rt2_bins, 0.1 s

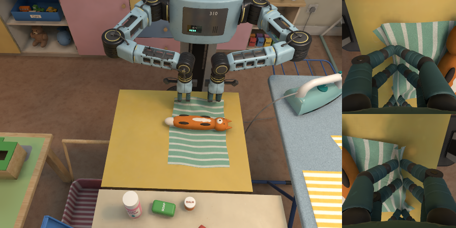R 389 -77 830, 0 0 -100, -100 0 0, 0, tips 18 -7 130, 19 8 131, -19 13 131, -19 -1 129. L 387 59 831, 1 1 -100, 100 0 1, 0, tips 19 -2 130, 19 -12 131, -19 -11 131, -19 4 132. Base. Camera 1173 -94 1795, -58 -3 -81, -5 100 0

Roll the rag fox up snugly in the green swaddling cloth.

0 139 128 137 128 109 128 255 128 128 128 128 128 128 128 128 128 128 128 128 140 128 137 128 110 128 255 128 128 128 128 128 128 128 128 128 128 128 128 128 128 128
